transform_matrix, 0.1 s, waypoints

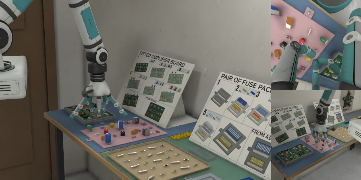R 440 239 67, 0 0 -100, 7 100 0, 12, tips 0 -15 132, 108 -35 133, 8 11 132, -8 11 132, -108 -35 133. Base. Camera 214 -1444 650, 21 94 -27, 98 -22 0
matrix: -0.997 0.071 0.001 0.440 0.071 0.997 0.001 0.239 -0.001 0.001 -1.000 0.067; gripper: 0.012; thumb: 0.000 -0.015 0.132; index: 0.108 -0.035 0.133; middle: 0.008 0.011 0.132; ring: -0.008 0.011 0.132; little: -0.108 -0.035 0.133
base: 0.000 0.000 0.000

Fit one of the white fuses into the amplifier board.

matrix: -1.000 0.024 0.000 0.439 0.024 1.000 -0.001 0.234 0.000 -0.001 -1.000 0.064; gripper: 0.014; thumb: 0.000 -0.015 0.133; index: 0.110 -0.036 0.132; middle: 0.009 0.012 0.133; ring: -0.009 0.012 0.132; little: -0.111 -0.036 0.131
